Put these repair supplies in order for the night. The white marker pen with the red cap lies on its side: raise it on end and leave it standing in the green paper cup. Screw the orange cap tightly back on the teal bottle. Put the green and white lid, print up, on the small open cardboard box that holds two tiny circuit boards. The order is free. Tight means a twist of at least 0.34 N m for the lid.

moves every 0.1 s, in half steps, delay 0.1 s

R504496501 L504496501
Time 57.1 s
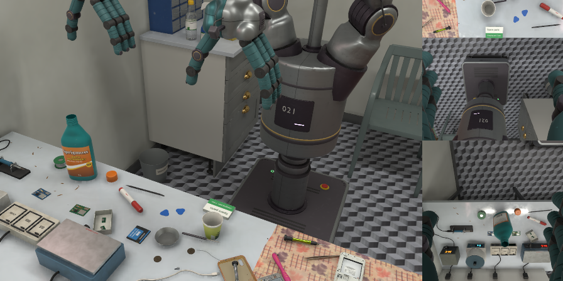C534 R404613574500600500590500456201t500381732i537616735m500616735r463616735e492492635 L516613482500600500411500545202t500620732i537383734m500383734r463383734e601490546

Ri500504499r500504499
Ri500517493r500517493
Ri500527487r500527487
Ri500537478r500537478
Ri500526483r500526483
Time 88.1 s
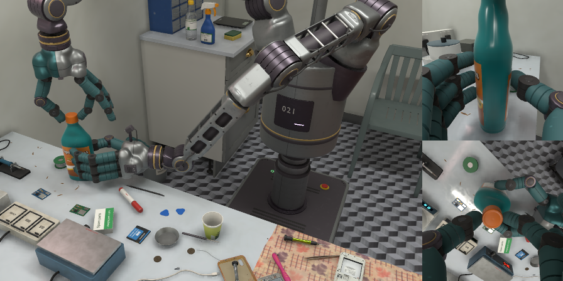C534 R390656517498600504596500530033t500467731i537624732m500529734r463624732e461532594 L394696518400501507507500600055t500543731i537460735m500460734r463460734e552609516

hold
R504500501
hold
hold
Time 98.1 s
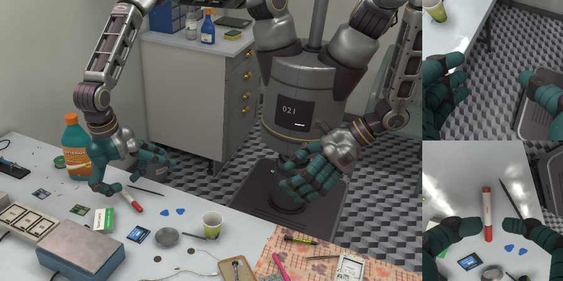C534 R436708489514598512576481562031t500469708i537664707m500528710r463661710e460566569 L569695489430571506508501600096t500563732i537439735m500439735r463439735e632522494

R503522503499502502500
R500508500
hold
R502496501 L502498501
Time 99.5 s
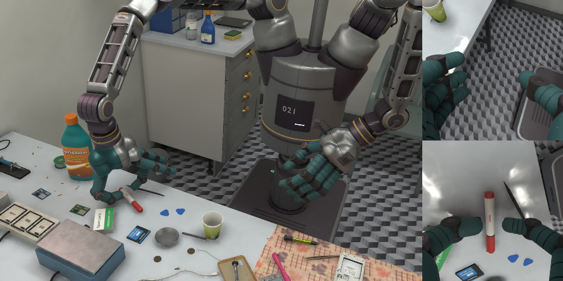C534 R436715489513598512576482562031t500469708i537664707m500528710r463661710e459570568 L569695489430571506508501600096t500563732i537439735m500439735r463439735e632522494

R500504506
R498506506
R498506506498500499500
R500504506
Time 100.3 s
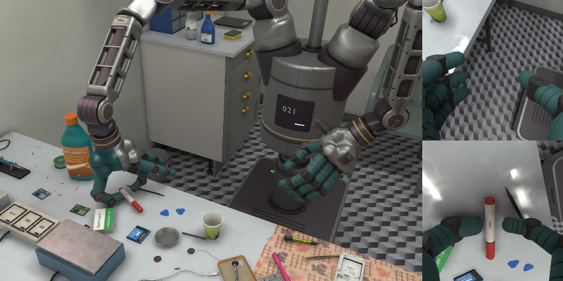C534 R435718490513598511575483563031t500469708i537664707m500528710r463661710e458572569 L569695489430571506508501600096t500563732i537439735m500439735r463439735e632522494

R502506501
R501496503
R503494503
Rt500499501
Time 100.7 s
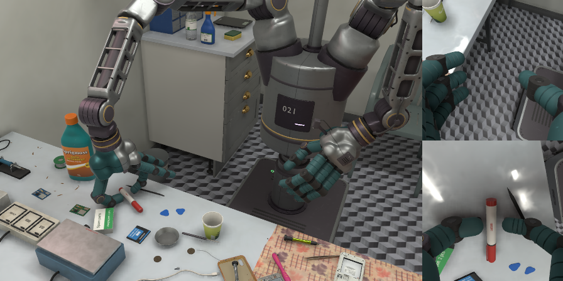C534 R435719490513599511575483563030t500470707i537664707m500528710r463661710e458572568 L569695489430571506508501600096t500563732i537439735m500439735r463439735e632522494

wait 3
R502496501t500503500m500497500r500503497
Rt500505500m500495500
hold
Rt500504500m500495500
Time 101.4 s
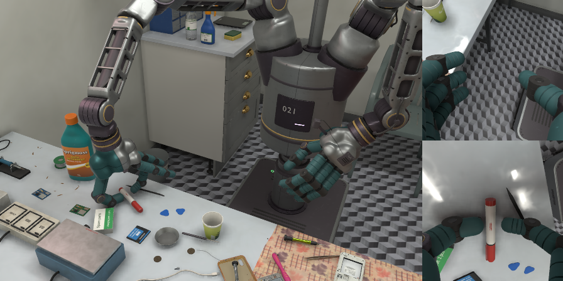C534 R435719490513599511575483563026t500471708i537664707m500526710r463660711e458572568 L569695489430571506508501600096t500563732i537439735m500439735r463439735e632522494

Rt500503500m500495500
Rt500503500m500495500
Rt500503500m500495500
Rt500504500m500495500
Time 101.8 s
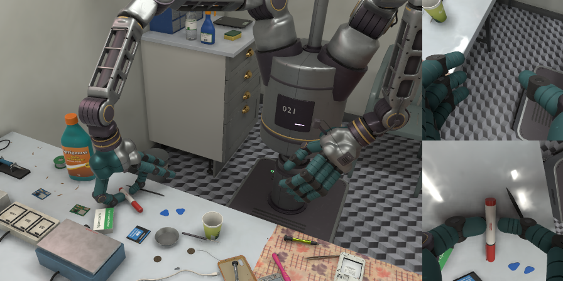C534 R435719490513599511575483563016t500475708i537664707m500520710r463659711e458572568 L569695489430571506508501600096t500563732i537439735m500439735r463439735e632522494

Rt500504500m500495500
Rt500504500m500495500
Rt500500499i500499501m500499499
Rt500501498i500494505m500496497r500501499
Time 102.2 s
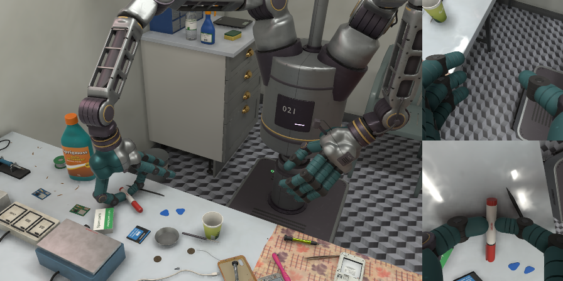C534 R435719490513599511575483563008t500478709i537664707m500516711r463659711e458572568 L569695489430571506508501600096t500563732i537439735m500439735r463439735e632522494

Ri500490508r500498501
Rt500503498i500490508m500495498r500497503
Ri500490507r500498502
Rt500503499i500491506
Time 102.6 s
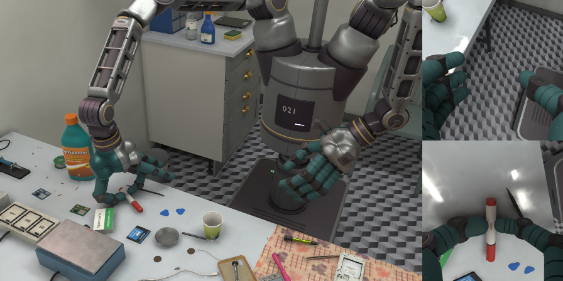C534 R435719490513599511575483563008t500478707i537655714m500515710r463653716e458572568 L569695489430571506508501600096t500563732i537439735m500439735r463439735e632522494

Rt500504499i500491506m500495498r500498502
Ri500493505r500496503
R502494501t500505498i500492505m500494497r500495503
R502488501i500490506m500492496r500494504
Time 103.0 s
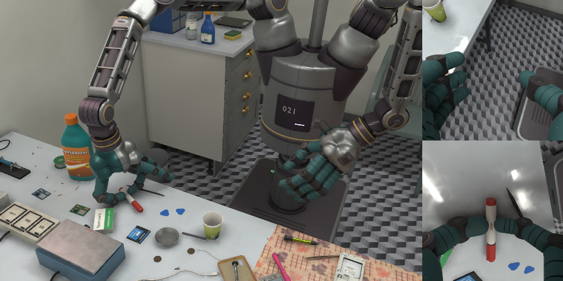C534 R435719490513599511575483563007t500479708i537645721m500515710r463652717e458572568 L569695489430571506508501600096t500563732i537439735m500439735r463439735e632522494

R502474501500502500500i500489506r500492506
R504458499500506500500i500490505r500489507
R512444496500516500500i500491505r500492505
R518440491501528503500i500493504r500499500
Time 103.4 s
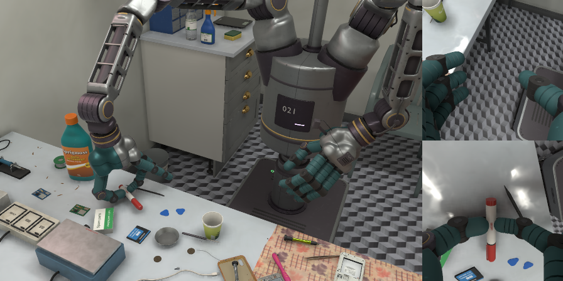C534 R435713490513599510578483561007t500479708i537631728m500515710r463639726e459566570 L569695489430571506509501600096t500563732i537439735m500439735r463439735e632522494

R528448486503544503500
R534458482504556501500
R539462479504560501500
R539462479506560502500
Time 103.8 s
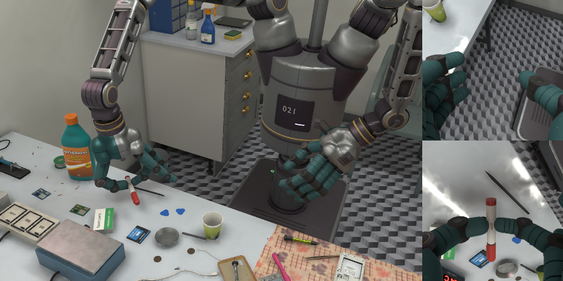C534 R440704487514599507592485535007t500479708i537626732m500515710r463634729e461559570 L569695489430571506508501600096t500563732i537439735m500439735r463439735e632522494

R539462479508560503500
R539466479508560501500i500499500r500508495
R539466477511558499500
R539468477513558498500
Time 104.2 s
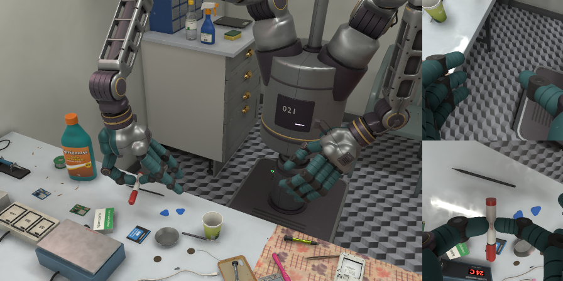C534 R448697482515599505598486488007t500479708i537625732m500515710r463635729e467550567 L569695489430571506508501600096t500563732i537439735m500439735r463439735e632522494

R537468477513558498500
R537468479514558496500
R539470479515556492500
R537472477514556490500
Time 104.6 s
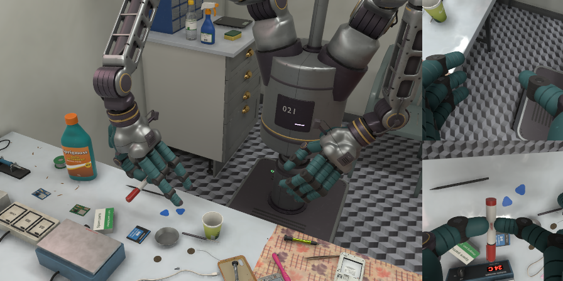C534 R456691477518598507583488445007t500479708i537625732m500515710r463638727e473547562 L569695489430571506508501600096t500563732i537439735m500439735r463439735e632522494

R537474479515556488500
R537474479513554485500
R537474479510554482500
R534476480509556480500
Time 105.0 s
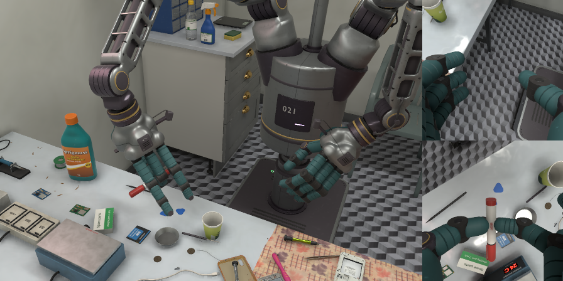C534 R466685471531595506546491412007t500479708i537625732m500515710r463638727e476548558 L569695489430571506508501600096t500563732i537439735m500439735r463439735e632522494

R534478482508554477500
R535478482506554475500
R535478482503552472500
R535480482499552470500
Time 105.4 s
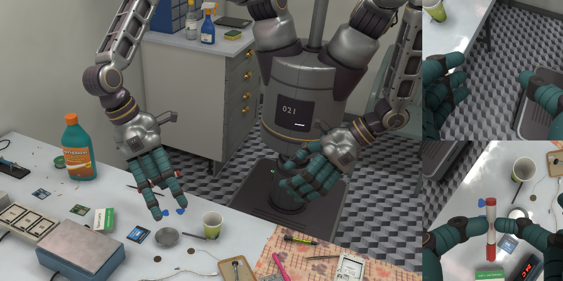C534 R474681466546589496505493400007t500479708i537625732m500515710r463638727e473549561 L569695489430571506508501600096t500563732i537439735m500439735r463439735e632522494

R535482484496552469500
R537482485492552468500
R538484487488552466500
R539486486484552465500
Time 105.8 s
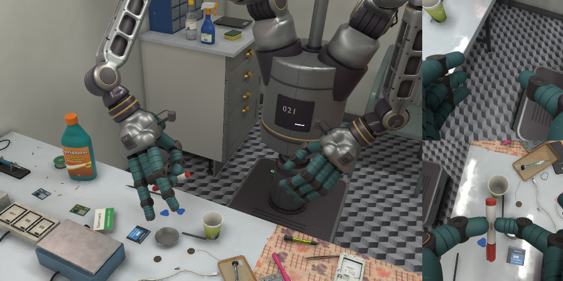C534 R481678462557579478470495405007t500479708i537625732m500515710r463638727e467547568 L569695489430571506509500600096t500563732i537439735m500439735r463439735e632522494

R541486486480552466500
R541488486477550467500
R540490488475546468500e440546583
R537490489474542472500e443562576
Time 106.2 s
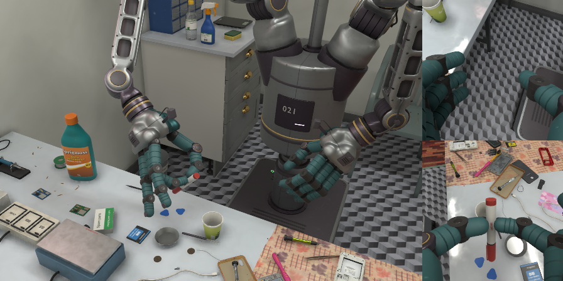C534 R490675456559561447436496424007t500479708i537625732m500515710r463638727e457548585 L569695489430571506509500600096t500563732i537439735m500439735r463439735e632522494

R537494489472536476500e441586575
R534498493473530478500e442612573
R532500492473528480500e445634574
R532500492472526482500e454652569
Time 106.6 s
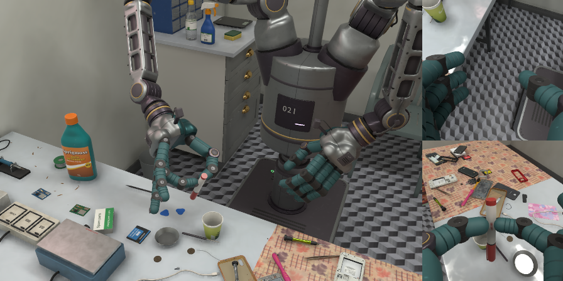C534 R497673452550540423417498444007t500479708i537625732m500515710r463638727e446562601 L569695489430571506509501600096t500563732i537439735m500439735r463439735e632522494

R534500493472524484500e467656561
R532498492472522484500e482634534
R532502492473522487500e498616506
R529504489472522489500e504608493 Le497502497
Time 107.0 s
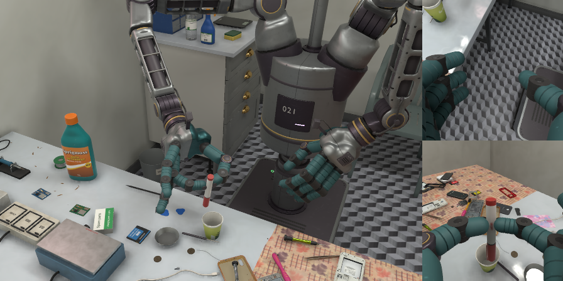C534 R503673450539520410408499460007t500479708i537625732m500515710r463638727e439590612 L569695490430571506509500600096t500563732i537439735m500439735r463439735e632522494

R528516491477520492500e510608491
R520522496487512496500
R509508499492506497500
R503506503
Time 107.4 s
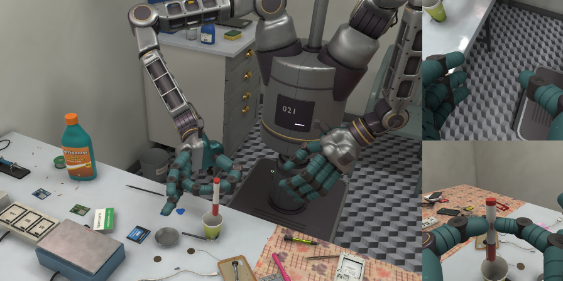C534 R507675447527503404404500473007t500479708i537625732m500515710r463638727e440609611 L569695489430571505508501600096t500563732i537439735m500439735r463439735e632522494

hold
hold
hold
R497506501502498501500
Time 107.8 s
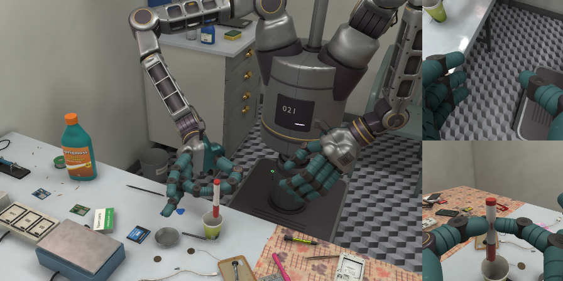C534 R507677447526502403403500474007t500479708i537625732m500515710r463638727e440611611 L569695489430571505508501600096t500563732i537439735m500439735r463439735e632522494

R494520504t500504498
R492540506499498502500m500493496
R492556504
R497562503e512552489
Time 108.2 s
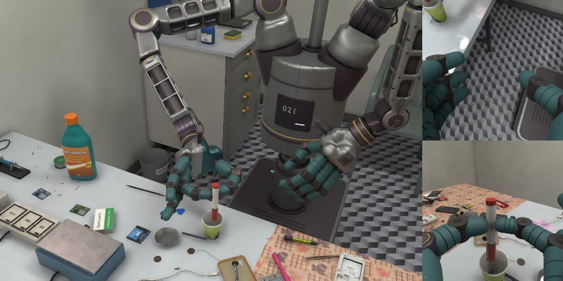C534 R506681448527503404404500473007t500479708i537625732m500515710r463638727e441613611 L569695489430571505508501600096t500563732i537439735m500439735r463439735e632522494

R501556503e513552492
R501540503t500503499
R499520502m500494497
R502508501
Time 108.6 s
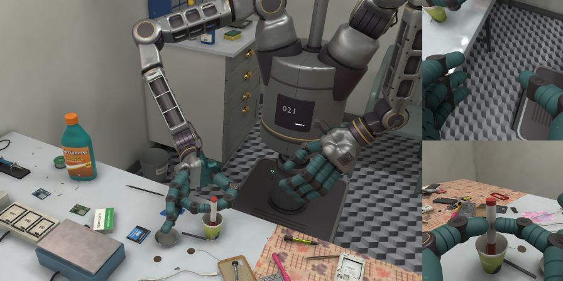C534 R505694448528502404404499472007t500479708i537625732m500515710r463638727e443623610 L569695489430571505508501600096t500563732i537439735m500439735r463439735e632522494

hold
hold
hold
R501496503
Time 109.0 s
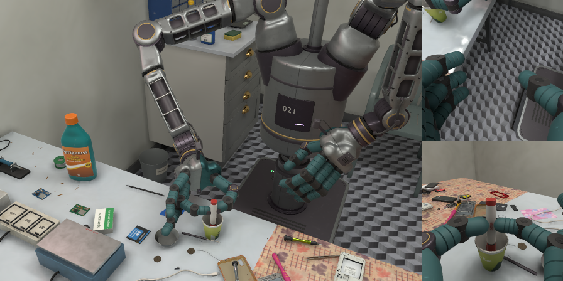C534 R505695448527502404404500473007t500479708i537625732m500515710r463638727e443623609 L569695489430571506508501600096t500563732i537439735m500439735r463439735e632522494

R501498503
R501500503
R502502501
R502502501
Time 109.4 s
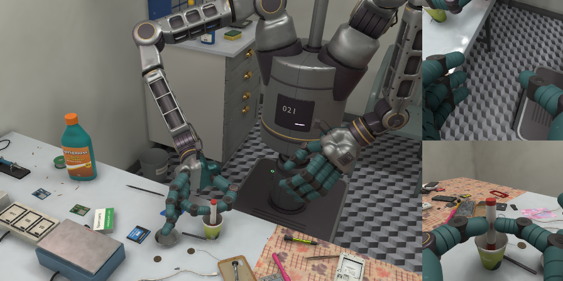C534 R505695448527503404404500473007t500479708i537625732m500515710r463638727e443623609 L569695489430571506508501600096t500563732i537439735m500439735r463439735e632522494

R502502501
R501502503
R501496503
hold
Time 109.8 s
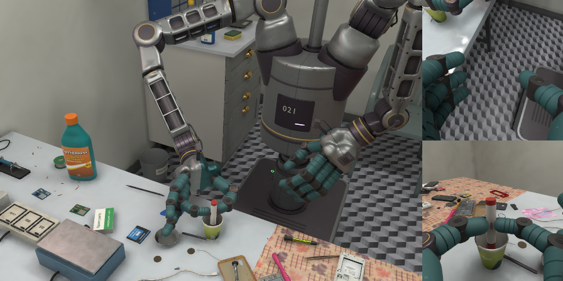C534 R505696448527502404404500473007t500479708i537625732m500515710r463638727e444623609 L569695489430571506508501600096t500563732i537439735m500439735r463439735e632522494

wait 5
R502498501
hold
hold
hold
Rt500502499m500497498r500502499
Rt500499500m500499500r500501500
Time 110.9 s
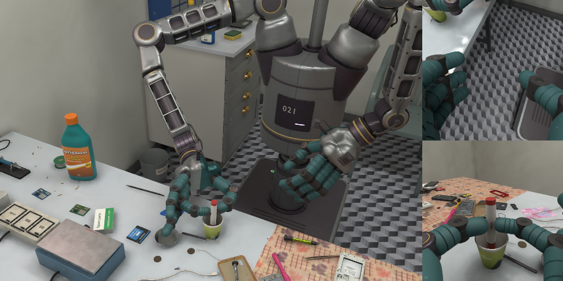C534 R505696448527503404404500473007t500479708i537625732m500515710r463638727e443623609 L569695489430571506508501600096t500563732i537439735m500439735r463439735e632522494

Rm500501500
Rt500498500m500502500
Rt500497500m500503500
Rt500493500i500518491m500509500r500512492
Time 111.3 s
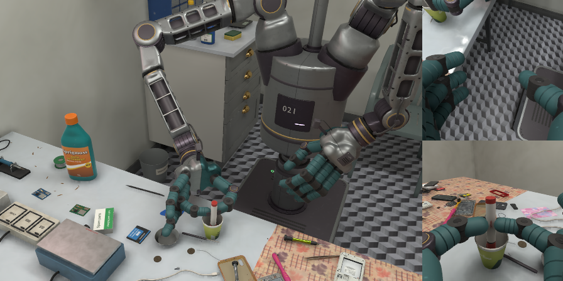C534 R505696448527503404404500473009t500478708i537625732m500515711r463638727e443623609 L569695489430571506508501600096t500563732i537439735m500439735r463439735e632522494

Rt500493500i500527485m500511500r500519486
Ri500526484r500515489
Ri500520485r500510492
Rt500499500i500514489m500501500r500510491
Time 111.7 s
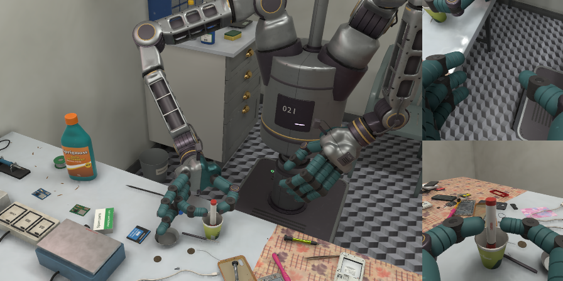C534 R505696448527503404404500473026t500471708i537649719m500526711r463653716e443623609 L569695489430571506508501600096t500563732i537439735m500439735r463439735e632522494

Rr500509492
Ri500505496
R501492504t500496500m500505500
R499488510t500492500m500508500
